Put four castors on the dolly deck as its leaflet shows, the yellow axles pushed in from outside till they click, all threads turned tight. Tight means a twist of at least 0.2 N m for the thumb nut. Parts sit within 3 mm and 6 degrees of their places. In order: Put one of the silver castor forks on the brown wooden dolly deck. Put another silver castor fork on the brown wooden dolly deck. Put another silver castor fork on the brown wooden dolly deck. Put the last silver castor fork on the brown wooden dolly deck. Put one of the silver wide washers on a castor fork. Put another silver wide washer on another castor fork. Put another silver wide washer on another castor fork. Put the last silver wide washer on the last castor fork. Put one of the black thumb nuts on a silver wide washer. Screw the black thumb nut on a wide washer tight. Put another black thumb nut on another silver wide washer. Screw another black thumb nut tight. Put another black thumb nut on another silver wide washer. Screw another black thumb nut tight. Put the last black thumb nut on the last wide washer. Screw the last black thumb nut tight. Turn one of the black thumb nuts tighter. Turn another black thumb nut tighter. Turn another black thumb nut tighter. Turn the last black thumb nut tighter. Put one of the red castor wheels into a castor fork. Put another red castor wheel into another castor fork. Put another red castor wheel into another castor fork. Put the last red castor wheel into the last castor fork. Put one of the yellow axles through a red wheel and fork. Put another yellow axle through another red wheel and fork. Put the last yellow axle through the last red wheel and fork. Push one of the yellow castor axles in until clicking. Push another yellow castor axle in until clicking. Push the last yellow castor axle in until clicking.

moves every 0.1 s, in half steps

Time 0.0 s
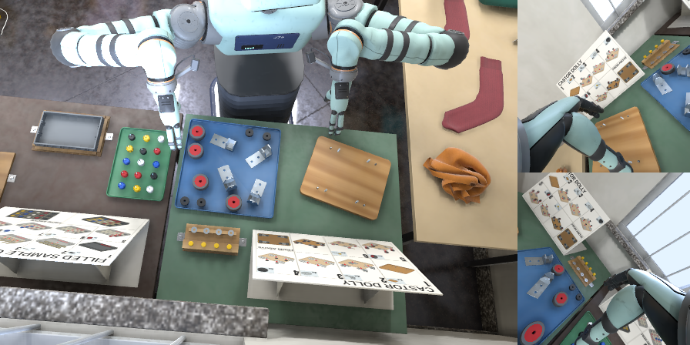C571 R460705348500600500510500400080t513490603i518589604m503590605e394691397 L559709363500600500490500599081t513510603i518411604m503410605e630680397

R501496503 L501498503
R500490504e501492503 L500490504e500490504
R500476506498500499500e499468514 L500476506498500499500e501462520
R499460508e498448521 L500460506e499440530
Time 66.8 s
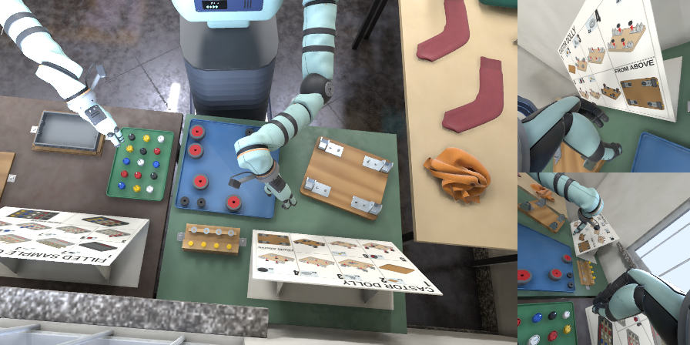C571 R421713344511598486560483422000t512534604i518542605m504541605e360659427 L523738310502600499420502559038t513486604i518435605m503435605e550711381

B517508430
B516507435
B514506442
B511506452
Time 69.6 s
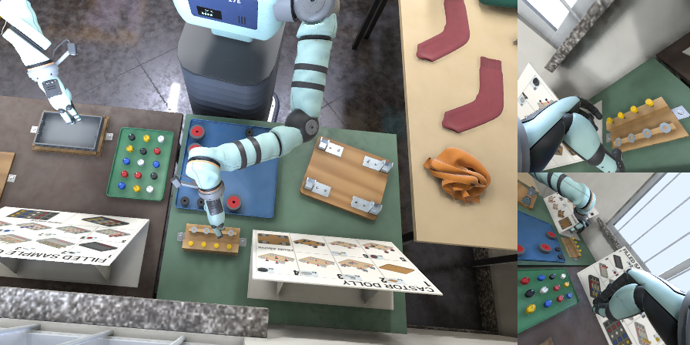C571 R395713358507598484537483409000t512534604i518542605m504541605e358659454 L485741297501600498472502596034t513493595i513430594m505463562e543712356

L512516498502556501500t501489496i501510497
L510514497501556503500t501490498i501505499e559490497
L512514498501556503500t501496500i501505500
L512514496501556503500t500499500i500504500
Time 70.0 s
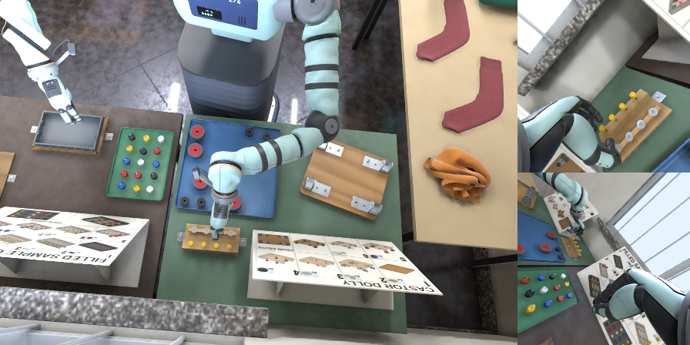C571 R394713358507598484537483409000t512534604i518542605m504541605e358659454 L487745296500600499514501599018t514482590i514439591m505463562e556710356

L512516498501556503500
L512516498502556501500t500499500
L512514496500556500500t500501500i500501500
L512514496499556502500t500497499i501504499m500500499
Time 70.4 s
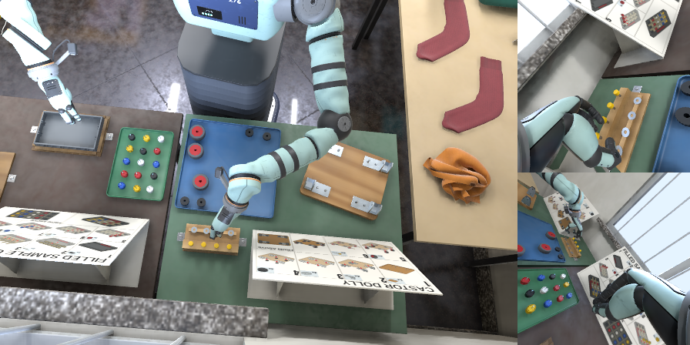C571 R394713358507598484537483409000t512534604i518542605m504541605e358659454 L489749295500600499554501584017t514482591i514442592m505463562e563709357

L510514497501556503500t500498500i500501500m500500501
L510514495502556501500t500497499i500502499m500501500
L510514495500554500500t500499500i499498500m500500501
L510514497500554500500
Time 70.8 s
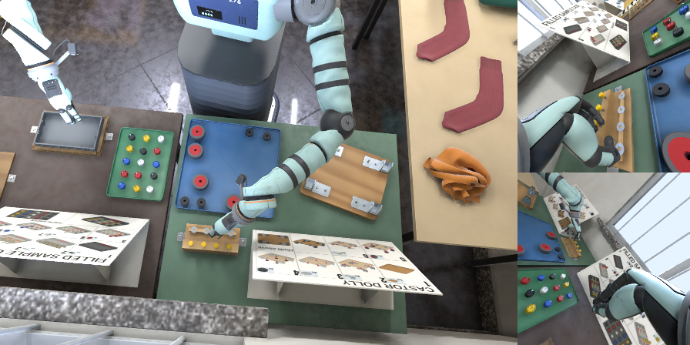C571 R395713358506598484537483409000t512534604i518542605m504541605e358659454 L491753294500600500584500554013t514479590i514444591m505464562e564708356

L509512499500550500500i500498501
L509510499500542500500
L512514498500528500500
L512520498500514500500
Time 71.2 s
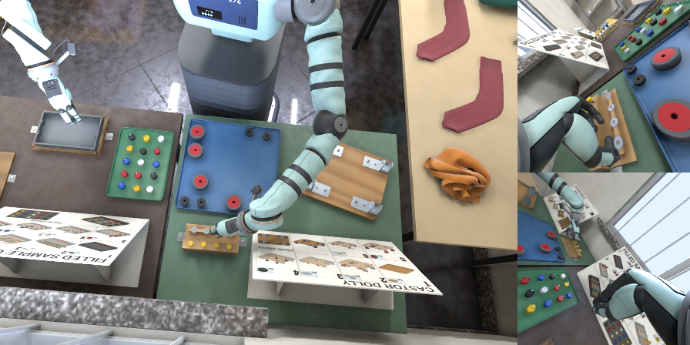C571 R394713358506598484537483409000t512534604i518542605m504541605e358659454 L493757293500600500597500525014t514479590i514442592m505463563e559708356

L512516498
L506506500
hold
hold
